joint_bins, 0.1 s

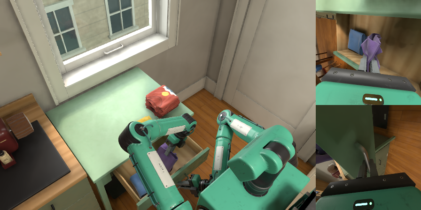R joints 60 21 -125 134 -20 -91 27, 345 9 672, 74 43 -52, -57 -1 -82, 10. L joints 103 -7 -120 91 -76 92 91, 486 -22 772, 2 54 -84, 2 -84 -54, 11. Torso joints 490. Base. Camera -13 468 1912, 52 -43 -74, -64 -77 1

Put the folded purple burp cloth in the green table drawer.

128 128 128 128 128 128 128 0 126 125 128 125 128 128 128 14 128 128 128 128
